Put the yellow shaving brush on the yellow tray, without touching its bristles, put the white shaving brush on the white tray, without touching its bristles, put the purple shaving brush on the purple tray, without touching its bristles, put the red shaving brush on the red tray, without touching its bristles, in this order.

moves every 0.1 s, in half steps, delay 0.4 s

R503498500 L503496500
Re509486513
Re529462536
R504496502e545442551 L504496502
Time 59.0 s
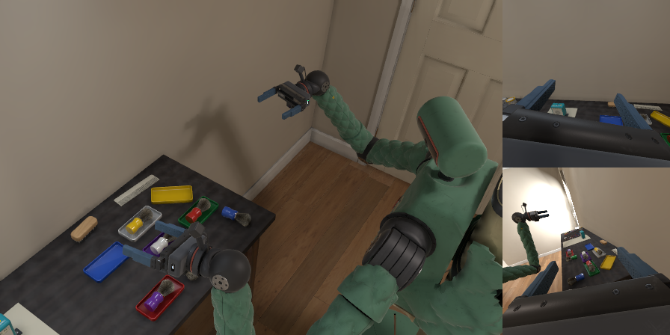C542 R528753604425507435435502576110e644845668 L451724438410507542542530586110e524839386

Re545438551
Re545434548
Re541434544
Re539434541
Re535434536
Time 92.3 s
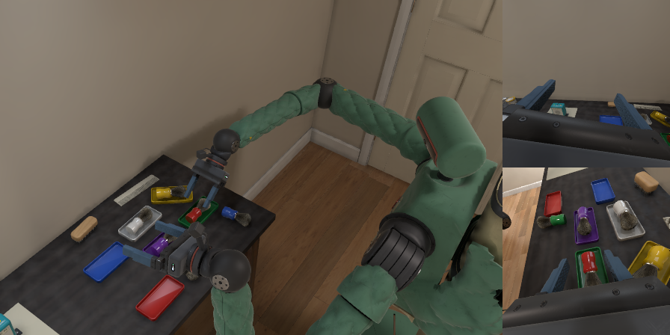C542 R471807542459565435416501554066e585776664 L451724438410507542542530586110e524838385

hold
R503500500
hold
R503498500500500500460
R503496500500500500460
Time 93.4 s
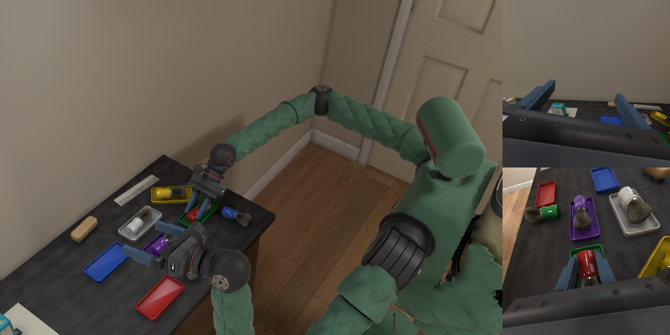C542 R469817538459565436416500554032e583781661 L451724438410507542542530586110e524838385

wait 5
R503498503
hold
hold
hold
R503486500
R504470502
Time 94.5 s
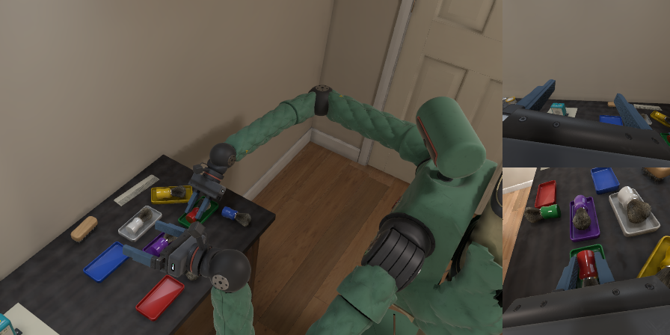C542 R469817539459565436416500554031e583781661 L451724438410507542542530586110e524838385

R505442503
R504420499e492462497
R500410479e477450483
R496416453
R489440427
R483458408
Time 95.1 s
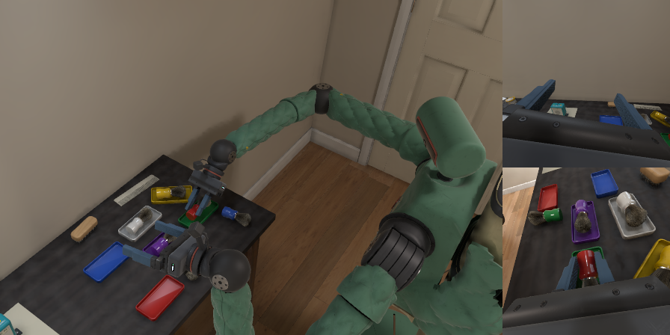C542 R469812539459565436416500554031e583778662 L450724438410507542542530586110e524838385

R481478400
R481488397
R482494398
R481496397
R481496397
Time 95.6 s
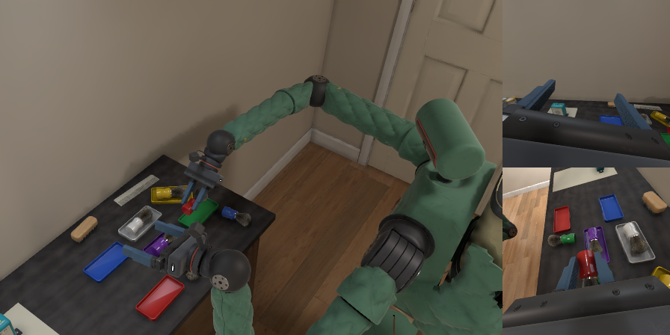C542 R466795525459565436416500554031e574766653 L450724438410507542542530586110e523838385

R481496397
R481498397e449492406
R481500400
R481506400 L504496502
R481520402
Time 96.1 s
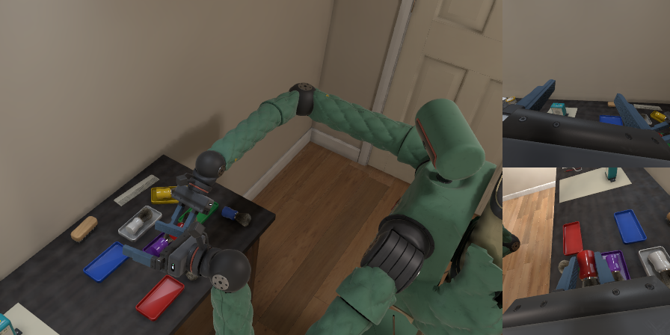C542 R460794498459565436416500554031e560763633 L451724438410507542542530586110e523838385

R480530414
R483540430
R490542458
R494540476
R496532490
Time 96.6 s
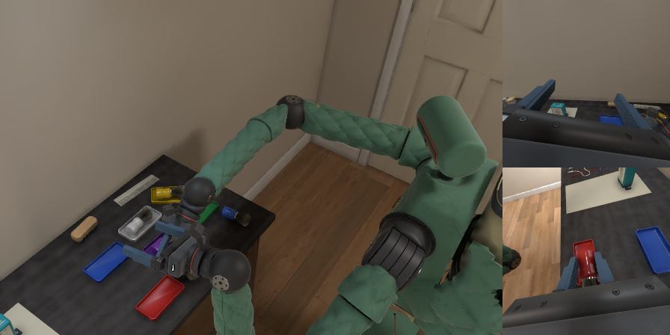C542 R454796471459565436416500554031e549761610 L451724438410507542542530586110e525838386

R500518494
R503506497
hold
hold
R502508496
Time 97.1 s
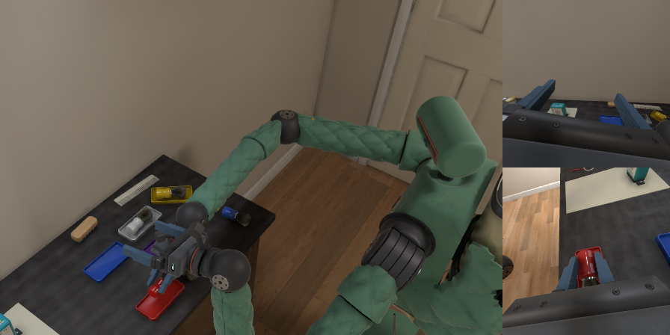C542 R450807460459565436416500554031e545767599 L451724438410507542542530586110e524838386

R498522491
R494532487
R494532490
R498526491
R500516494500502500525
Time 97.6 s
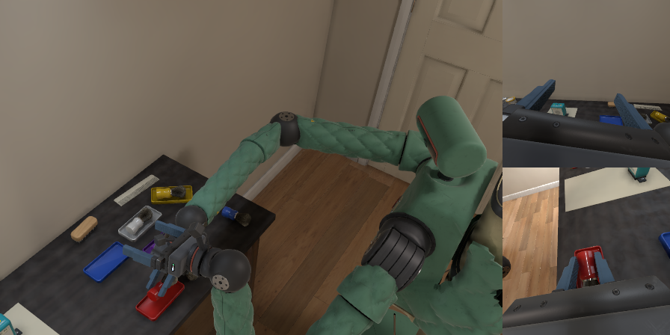C542 R450810458459565436416500554031e545768598 L451724438410507542542530586110e524838386

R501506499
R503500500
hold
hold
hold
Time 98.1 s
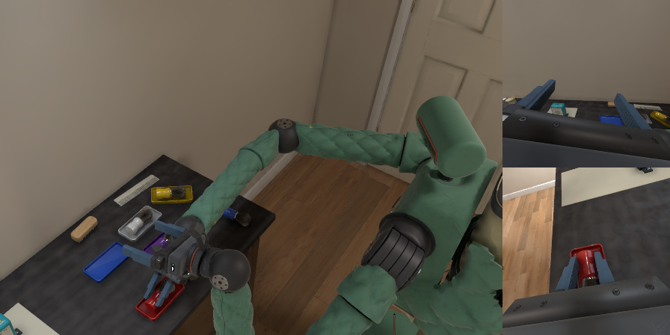C542 R448817456459565436416500554033e544773595 L450724438410507542542530586110e524838386

R505486503501500501504
R508470509500500500508
R514446519
R521426530500500500504
R527414540
R533410546500500500504
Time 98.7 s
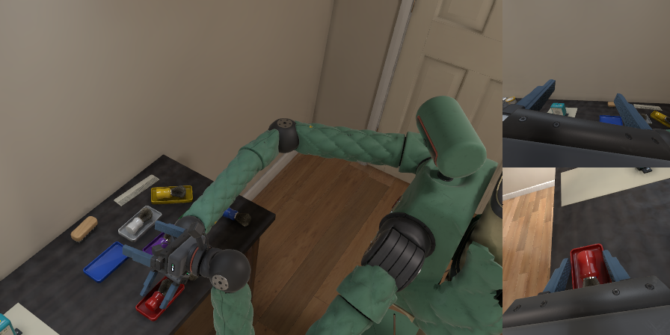C542 R449816457458565436416500554064e544772595 L450724438410507542542530586110e524838386

R534416550
R534426547500498500504
R530442540
R523454533500500500504
R517468522
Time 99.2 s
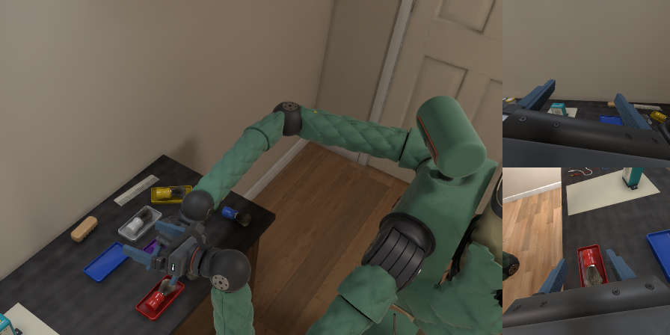C542 R455797466458565436416500555072e547762605 L451724438410507542542530586110e524838386

R512478516
hold
hold
hold
hold
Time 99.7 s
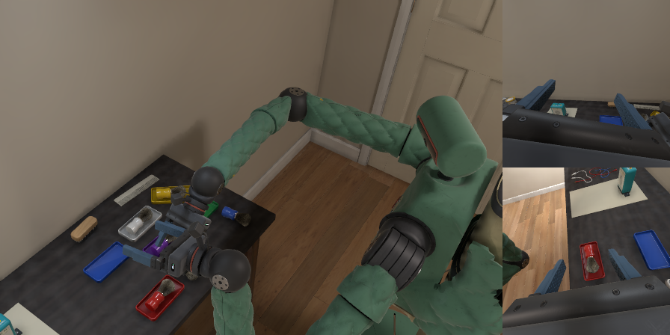C542 R460785474459565436416500555080e551755616 L451724438410507542542530586110e524838386

hold
hold
hold
hold
hold
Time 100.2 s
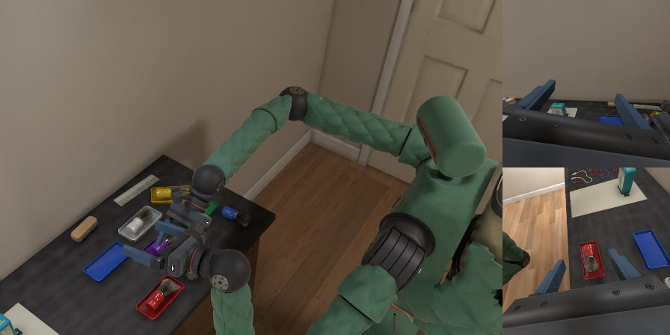C542 R461784475459565436416500555080e551755617 L450724438410507542542530586110e524838386

hold
hold
hold
hold
hold
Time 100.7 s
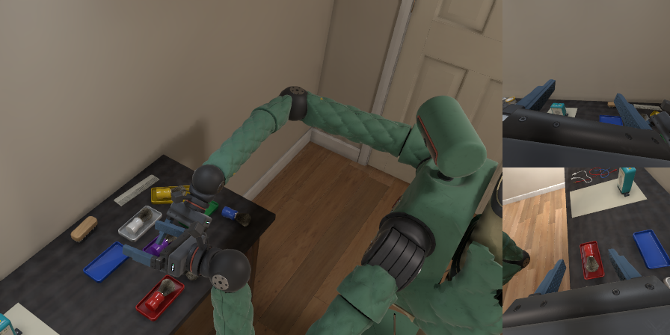C542 R461784475459565436416500555080e551755617 L450724438410507542542530586110e524838386

done
